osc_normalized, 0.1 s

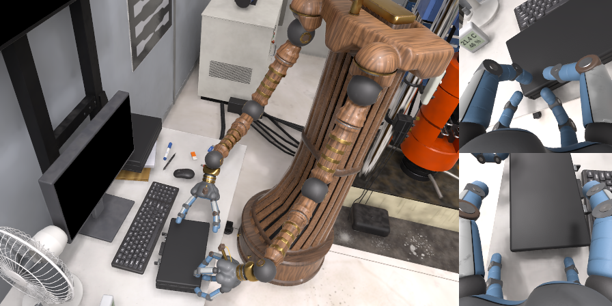R 698 209 82, 42 60 -68, 39 -80 -46, 195, tips 0 -110 179, 110 0 179, 0 109 179, -108 -17 180. L 771 450 75, 67 -48 -57, -37 -88 29, 62, tips 0 31 170, 21 0 165, 0 -50 178, -27 0 167. Camera 1068 1127 1407, -34 -66 -67, -92 37 10

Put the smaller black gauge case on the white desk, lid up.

[-0.011, -0.067, 0.036, 0.000, 0.000, 0.001, -1.00, 0.000, 0.000, 0.000, 0.000, 0.000, 0.000, 0.000, 0.000, 0.000, -0.002, 0.014, -0.001, -0.032, 0.027, 0.055, 0.000, 0.000, 0.001, 0.21, 0.000, 0.052, 0.022, 0.082, 0.000, 0.031, 0.001, -0.011, 0.012, -0.089, -0.001, 0.038]
